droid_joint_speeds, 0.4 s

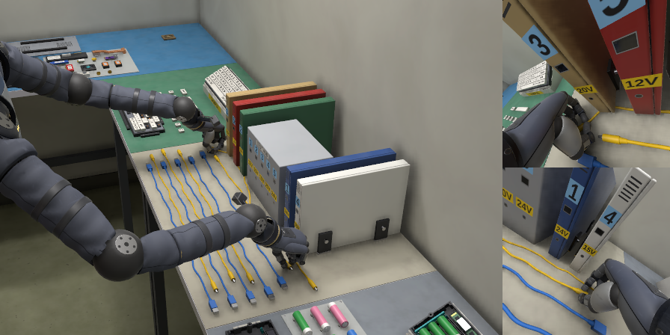R joints 45 38 -53 68 49 -40 24, 680 -271 17, 7 15 -99, 99 6 8, 0, tips 15 38 125, 16 57 126, 7 43 67, -10 41 59, -21 40 54. L joints 48 32 -56 60 19 -57 71, 695 339 -2, 9 -2 -100, -82 -57 -6, 0, tips 20 -38 106, 19 -53 108, 7 -45 63, -10 -43 56, -22 -42 51. Torso joints 783. Base. Camera 169 -1375 983, 30 81 -50, 94 -35 1

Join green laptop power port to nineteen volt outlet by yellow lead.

[0.00, 0.00, 0.00, 0.00, 0.00, 0.00, 0.00, 1.00, 0.000, 0.000, 0.000, 0.000, 0.000, 0.000, 0.000, 0.000, 0.000, 0.000, 0.000, 0.000, 0.000, 0.000, 0.000, 0.00, 0.00, 0.00, 0.01, 0.00, 0.00, 0.00, 1.00, 0.000, 0.003, 0.002, -0.001, -0.002, 0.002, 0.000, 0.000, 0.000, 0.001, 0.001, 0.002, -0.001, 0.000, 0.002, 0.000, 0.000, 0.000, 0.002]
